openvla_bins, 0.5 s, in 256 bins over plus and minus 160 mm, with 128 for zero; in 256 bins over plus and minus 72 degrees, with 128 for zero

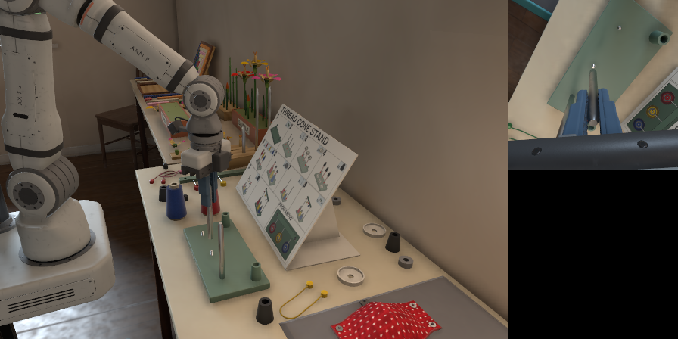R -98 62 857, -1 91 41, 51 -35 78, 11. Base. Camera 576, 1 -91 -41

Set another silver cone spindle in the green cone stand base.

128 149 137 128 128 128 16 128 128 128
